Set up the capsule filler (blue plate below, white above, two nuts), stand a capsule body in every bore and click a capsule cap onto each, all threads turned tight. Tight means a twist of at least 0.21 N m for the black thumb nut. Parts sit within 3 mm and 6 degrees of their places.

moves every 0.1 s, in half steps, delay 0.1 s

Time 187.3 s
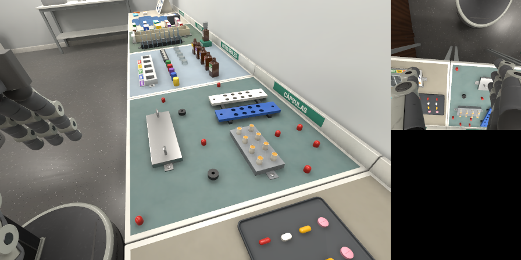C541 R445548285500600500470500596152t500408676i530590678m500590678r470590678e352458311

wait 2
R499502502
R501506503499500502500
R501510506499500504500
R500514507499500504500
R500518507498502506500e509504489
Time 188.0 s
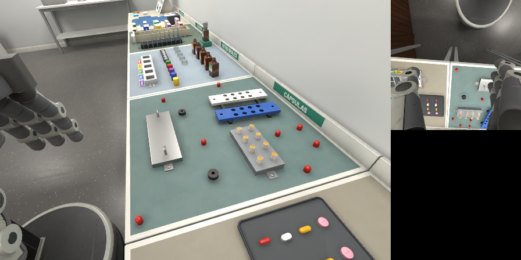C541 R445550286498600500470500596152t500408676i530590678m500590678r470590678e353459311

R501522510498502506500e513506484
R501524510498502506500e514506486
R500526514497500508500e514506486
R500526514497500508500e517506482
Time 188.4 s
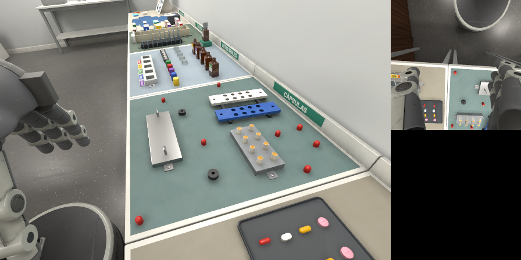C541 R445554288494600499472500596152t500408676i530590678m500590678r470590678e355460309

R502528516498502506500e518508481
R502526516498502506500e516510479
R501526517498500506500e517510475
R502524518498500506500e513510473
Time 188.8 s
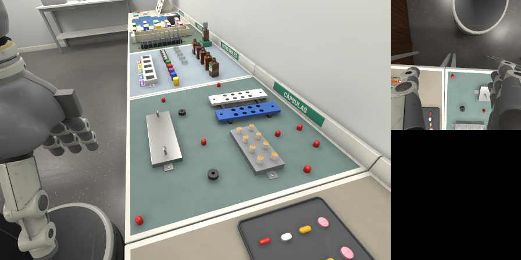C541 R444560291488599497473500596152t500408676i530590678m500590678r470590678e359462304

R502522518499502504500e513512470
R502518518e509510468
R502514518499502502500e508510467
R504510519500502500500e506512466
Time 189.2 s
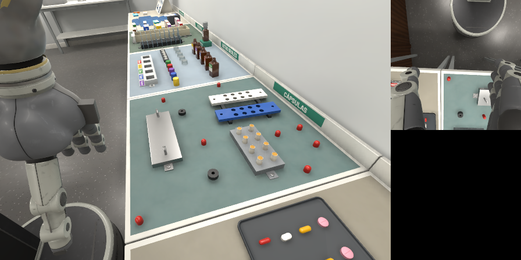C541 R445565295485599496473500596152t500408676i530590678m500590678r470590678e362464298

R506506521501502498500e504512464
R505500518501502498500e502512465
R506496516501504496500e498512463
R507494514502504494500e496512463
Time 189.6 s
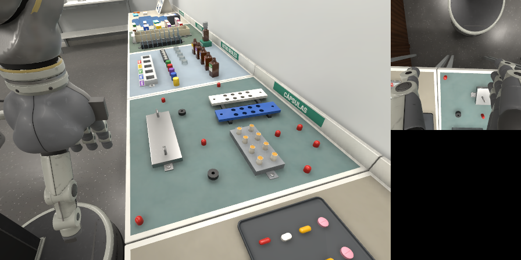C541 R446567300485599496475500597152t500408676i530590678m500590678r470590678e363467290

R508490513503502492500e494510465
R509486511503502492500e493510467
R508484510502504494500e492510468
R507482507502504494500e492510473
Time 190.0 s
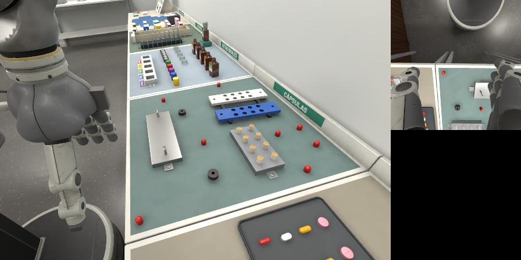C541 R448564303491600498477500597152t500408676i530590678m500590678r470590678e362469282

R507482504503504492500e491508474
R507482504503504492500e489506476
R505484503502502494500e491506482
R504486505501502496500e493506486
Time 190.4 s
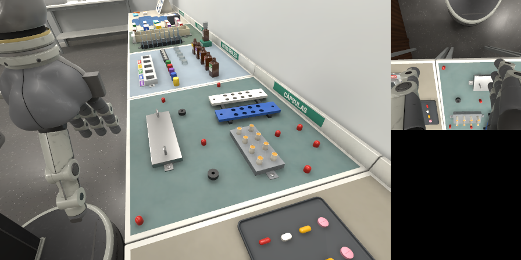C541 R450560304496600499481500598152t500408676i530590678m500590678r470590678e360471277

R503488502501502496500e493504488
R502492501502502497500e494502491
R500496500e497502493
hold
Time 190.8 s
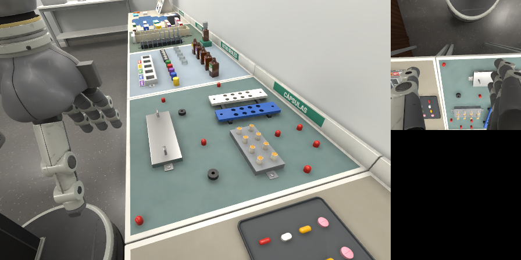C541 R451558304500600500482500598152t500408676i530590678m500590678r470590678e358472274

hold
hold
R500496500
R500488500e500488500
R500482500e500480500
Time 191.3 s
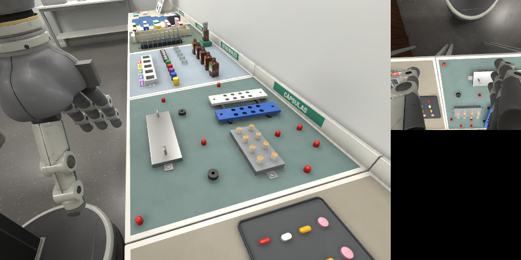C541 R451557304500600500482500598152t500408676i530590678m500590678r470590678e358472274

R500486500e500484500
Re500496500
hold
hold
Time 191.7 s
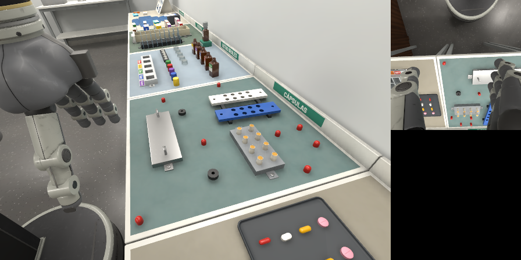C541 R451555304500600500482500598152t500408676i530590678m500590678r470590678e358469274

hold
B503500500
B511500500
B523500500
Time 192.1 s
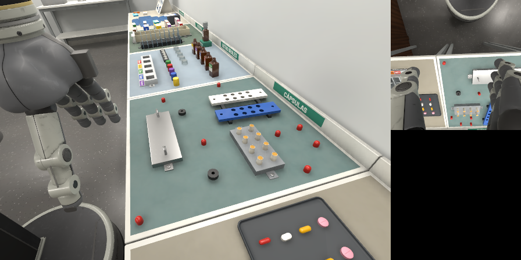C541 R451554305500600500482500598152t500408676i530590678m500590678r470590678e359469274

B534500500
B544500500
B552500499
B558500499
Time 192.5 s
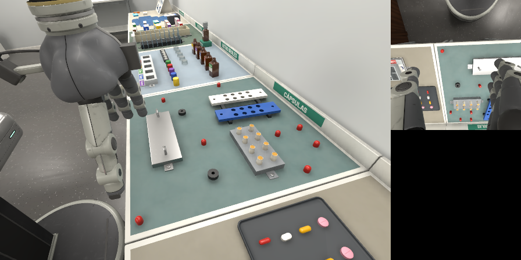C541 R467554310500600500482500598152t500408676i530590678m500590678r470590678e372469278

B562500499
B563500500
B561500500
B557500500
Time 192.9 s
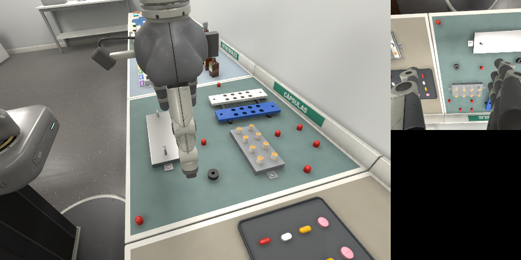C541 R491555317500600500482500598152t500408676i530590678m500590678r470590678e398469286

B552500499
B545500499
B535500500
B523500500
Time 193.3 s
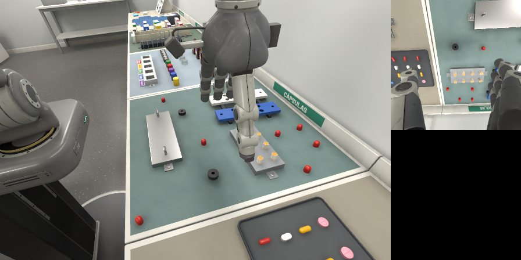C541 R515555324499600500483500598152t500408676i530590678m500590678r470590678e421469293

B512500500
hold
hold
hold
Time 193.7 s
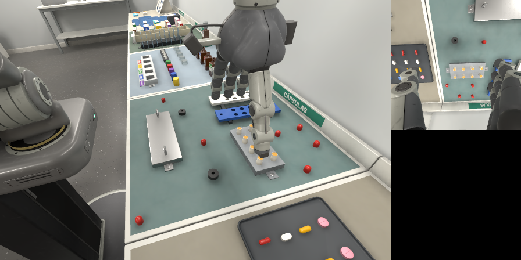C541 R519555325500600500483500598152t500408676i530590678m500590678r470590678e427469295

hold
hold
hold
R506508521t500505500i500495500m500495500r500495500
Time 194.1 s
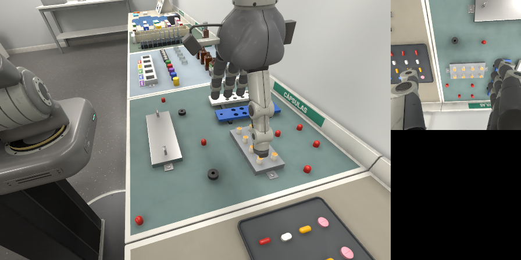C541 R519554325500600500483500598152t500408676i530590678m500590678r470590678e427469295

R513518542t500512500i500488500m500488500r500488500
R519528561i500489500m500489500r500489500
R524534572t500510499i500490499m500490499r500490499
R527534578t500508499i500490499m500490499r500490499
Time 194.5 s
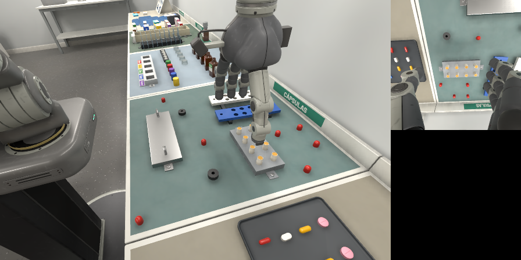C541 R522558333499600500483500598139t500418677i530579679m500579679r470579679e432470297

R525536582t500507500i500489500m500489500r500489500e557522519
R525536582t500506500i500488500m500488500r500488500e556526520
R526536580t500507500i500488500m500488500r500488500e556526528
R526534580t500507500i500488500m500488500r500488500e555526532
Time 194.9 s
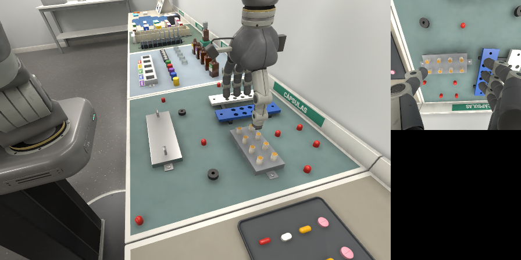C541 R528568354499600500483500599115t500427676i530565678m500565678r470565678e446475302

R526534580t500508499i500488500m500488500r500488500e554528534
R523536580t500509499i500488500m500488500r500488500e554532538
R524536579t500510500i500495500m500495500r500495500e550532540
R524538576t500510500i500495500m500495500r500495500e549534542
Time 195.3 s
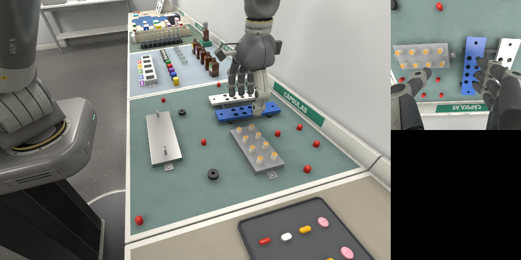C541 R533575369499600500483500598094t500434676i530552678m500552678r470552678e459482310

R522544568t500511500i500497500m500497500r500497500e545534537
R514544543t500511500e532528524
R506538521t500503500i500497500m500497500r500497500e519520508
R501522506t500515499i500490499m500490499r500490499
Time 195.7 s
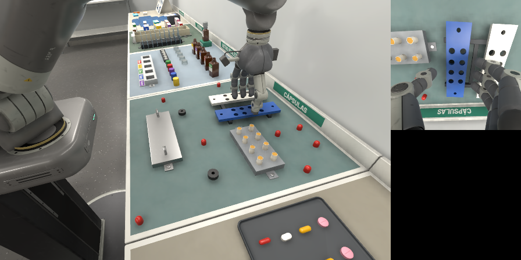C541 R538585384499600500483500598077t500447676i530547678m500547678r470547678e469489319

Rt500503500i500499500m500499500r500499500
Rt500516498i500494499m500494499r500494499
Rt500498500i500504500m500504500r500504500
hold
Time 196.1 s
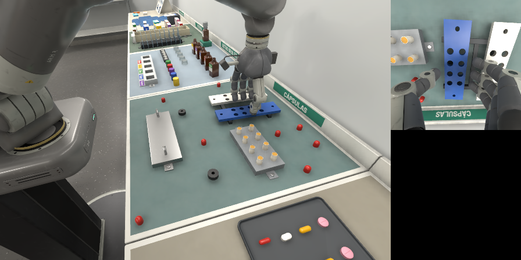C541 R538587385500600500483500598062t500457675i530542677m500542677r470542677e470491319

hold
R500514500
R501528498
R500532500
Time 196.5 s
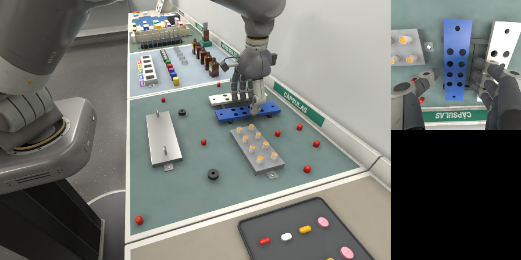C541 R538588384500600500483500598070t500452676i530546678m500546678r470546678e470491319

R500526500
R500514500
hold
hold
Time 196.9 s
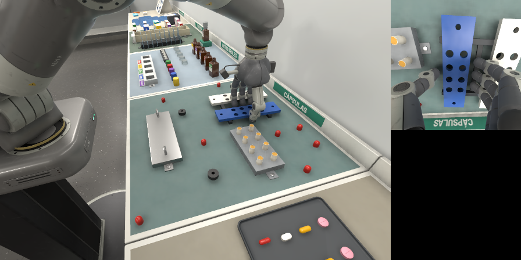C541 R538594384500600500483500598070t500452676i530546678m500546678r470546678e472494318

R500500500t500504500i500496500m500496500r500496500
R500502500t500512500i500488500m500488500r500488500
R500502500
Rt500502500i500499500m500499500r500499500
Rt500506499i500498500m500498500r500498500
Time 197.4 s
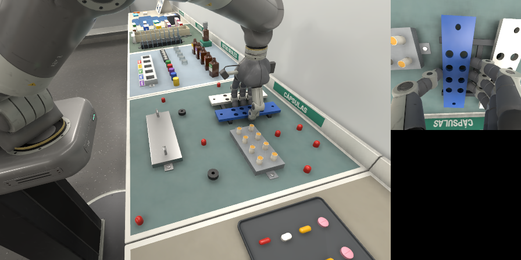C541 R538594384500600500483500598053t500460676i530537678m500537678r470537678e472494318

Rt500511497i500496499m500496499r500496499
Rt500514497i500493499m500493499r500493499
hold
Rt500513497i500493499m500492499r500492499
R500496500i500492499
R500480500
R498460499i500493499
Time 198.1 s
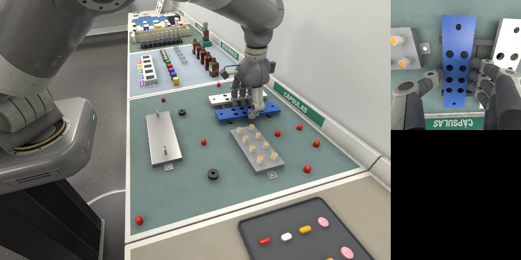C541 R538593384500600500483500598051t500462675i530536678m500536678r470536678e472494318

R482440495498510499500e473468494
R462434489498522499500
R436454477500538500500
R416482471500550500500
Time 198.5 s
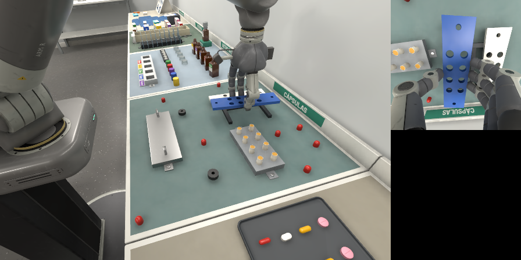C541 R533581383501600500495500600051t500462675i530536678m500536678r470536678e466487317

R408498468499554502500e433450470
R407498470501554503500
R407498470502554501500
R406498468500556500500
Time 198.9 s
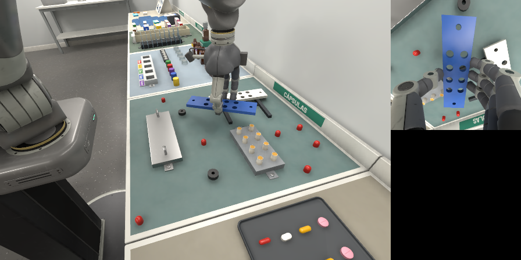C541 R512581376501600500536500593051t500462675i530536678m500536678r470536678e450475311

R406498468501556503500e415452501
R410498469501554503500e415456506
R425498472501546503500
R437498480501536503500
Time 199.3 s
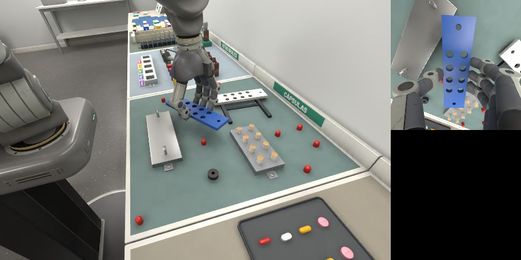C541 R492581369501600500571500571051t500462675i530536678m500536678r470536678e430463311

R445498482499532502500e429470534
R447498482500532500500e437478523
R449500483502532501500e455494489
R450500481501530503500e468506462
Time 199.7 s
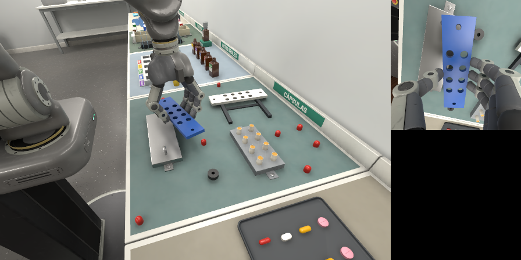C541 R481581365501600500585499552051t500462675i530536678m500536678r470536678e414456317

R452500482499528502500e474512449
R455504484500526500500e481514449
R463510487500522500500e489512459
R478506493e496508478
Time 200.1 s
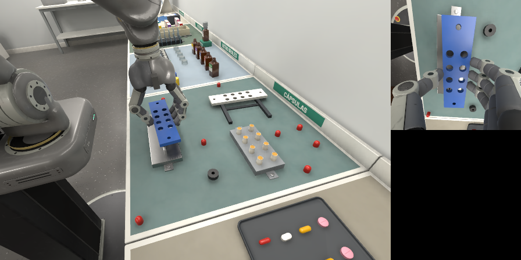C541 R469582361501600500595499530051t500462675i530536678m500536678r470536678e407458307

R494500498501502503500e502504494
Re503502499
hold
hold
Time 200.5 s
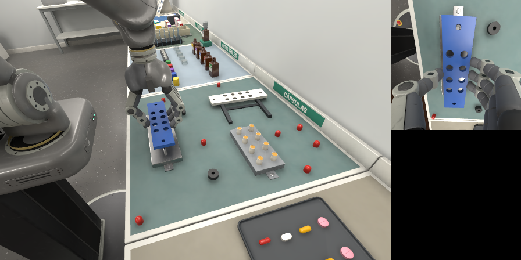C541 R467582360500600500596500527051t500462675i530536678m500536678r470536678e407459304

R498502499e506502494
R498506499e511506488
R500508500e512508486
R500508500e511508491
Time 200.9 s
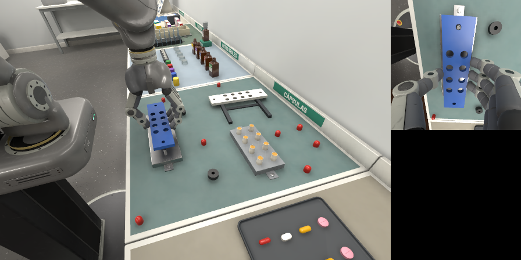C541 R467584360500600500596500527051t500462675i530536678m500536678r470536678e408460302

R500508500e509504497
R500508500e506500502
R500508500e504498505
R500508500e506498506
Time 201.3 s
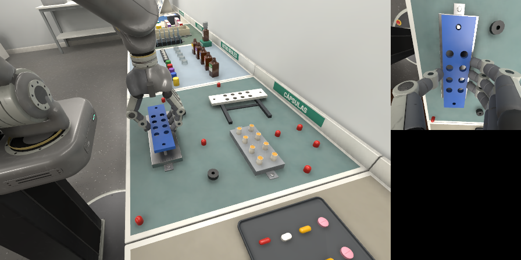C541 R467586360500600500596500527051t500462675i530536678m500536678r470536678e410461302

R500508500e506498506
R500510500e504500505
R500510500e504500505
R500508500e504498505
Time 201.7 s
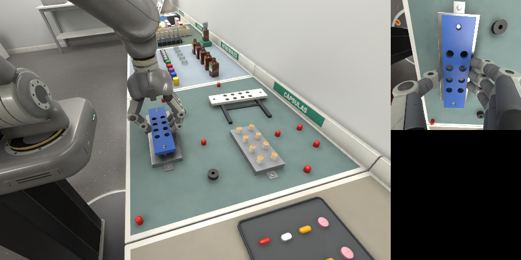C541 R467588360500600500596500527051t500462675i530536678m500536678r470536678e412460303

R500508500e506498506
R500508500e506500506
R499508502e504500505
R500508500e505500503
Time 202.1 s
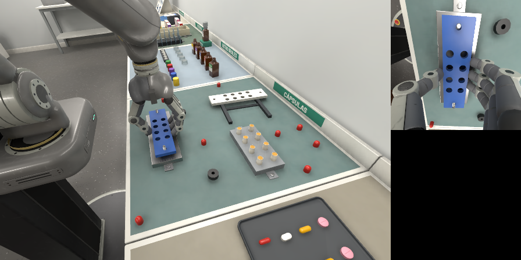C541 R467590360499600500596501527051t500462675i530536678m500536678r470536678e413460305

Re503500502
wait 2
Rt500509498i500495499m500495499r500495499
Rt500503500i500498500m500498500r500499500
R500496500t500499500i500501500m500501500r500501500
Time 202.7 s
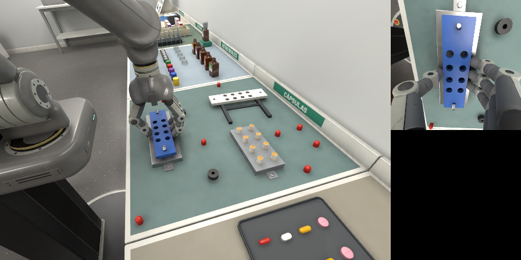C541 R467591360500600500596500527051t500462675i530536678m500536678r470536678e414460305

Rt500498500i500503500m500502500r500502500
R500492500t500497500i500504500m500504500r500504500
R500488500t500493500i500508500m500508500r500508500
R500470500t500492500i500508500m500508500r500508500
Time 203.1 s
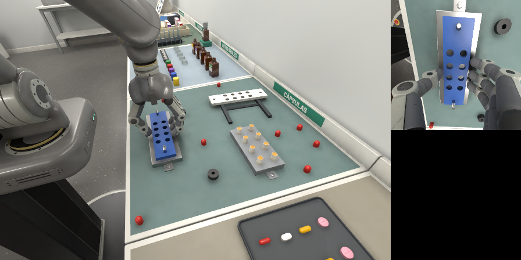C541 R467591360500600500596500527054t500460676i530538678m500538678r470538678e413460305

R504452505500498500500t500493500
R526460519500484500500e502496511
R550478536500468500500i500501500
R559490544497462501500
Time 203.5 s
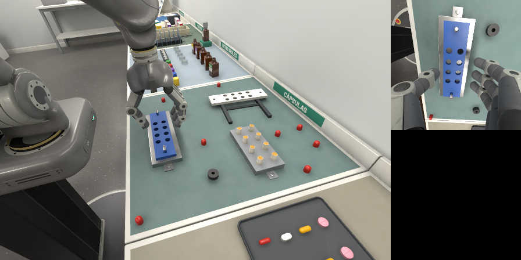C541 R468583361500600500596500529069t500453676i530546678m500545678r470545678e411460303

R554496541500464500500
R551498539501468498500
R555498539501466498500e571524502
R564500545500460500500e585538494
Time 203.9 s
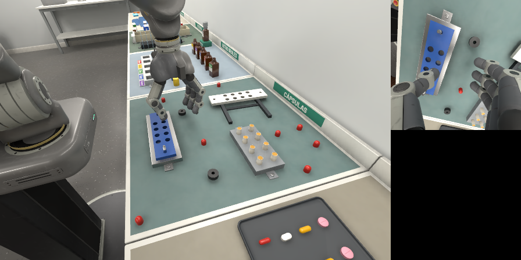C541 R482581371500600500582500557071t500452676i530546678m500546678r470546678e424461310

R570502549500456500500e589542504
R575500557501454498500e587542517
R580498560501450498500e584544525
R583500560501448498500e582548533
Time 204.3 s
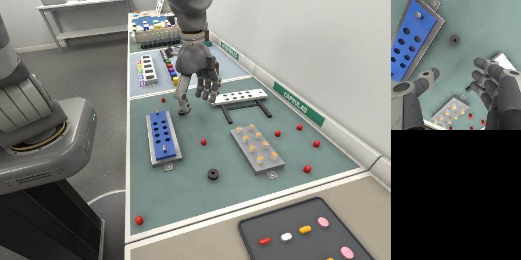C541 R497581382499600500559501581071t500452676i530546678m500546678r470546678e444470311

R583500560501448498500e575550538
R582498562499448497500e568550545
R582498562499448497500
R583502560501448498500
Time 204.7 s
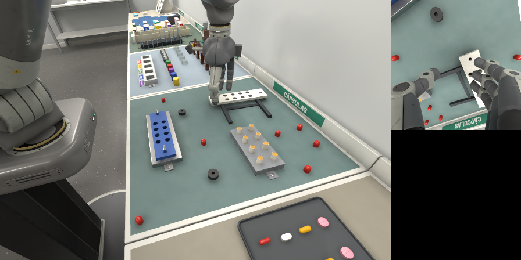C541 R514581394499600500527501596071t500452676i530546678m500546678r470546678e462482320

R578508557502450497500
R557520540502464497500
R531532523501480498500
R513524509501492498500
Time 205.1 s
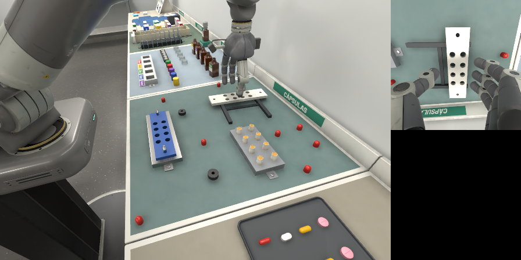C541 R532584408499600500486500599071t500452676i530546678m500546678r470546678e473493332

hold
hold
hold
hold
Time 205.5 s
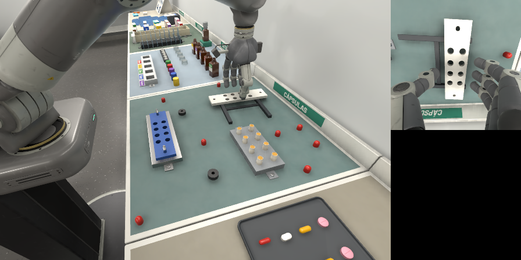C541 R534587409500600500483500598071t500452676i530546678m500546678r470546678e475495333

R500514500e508510496
R500528500e511516495
R500532500e508514498
R500526500e507512500
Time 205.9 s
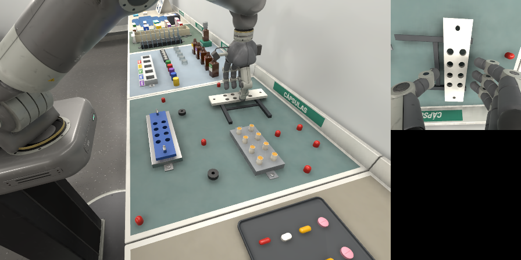C541 R534590409500600500483500598071t500452676i530546678m500546678r470546678e476497333

R500514500e504506501
Re501502498
hold
hold
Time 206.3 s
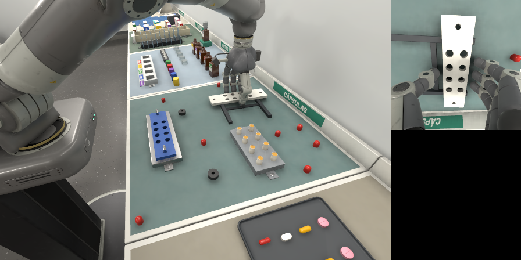C541 R534594409500600500483500598071t500452676i530546678m500546678r470546678e477498333

R500500500t500504500i500496500m500496500r500496500
R500502500t500512500i500488500m500488500r500488500
Ri500488500m500488500r500488500
Rt500502500i500499500m500499500r500499500
R500500500t500506499i500498499m500498499r500498499
